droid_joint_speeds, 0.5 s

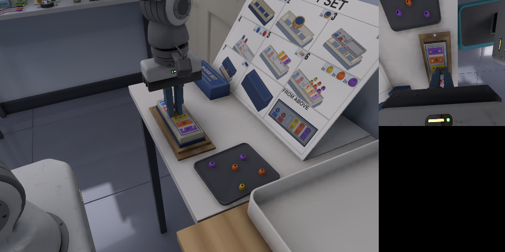R joints -20 8 128 0 44 115, 412 131 62, 0 0 -100, -100 7 0, 8. Torso joints 344. Camera 225 -323 417, 34 69 -64, 89 -46 -2

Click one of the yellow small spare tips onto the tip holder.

[0.00, 0.05, 0.03, 0.01, -0.08, -0.01, 0.97, 0.000]
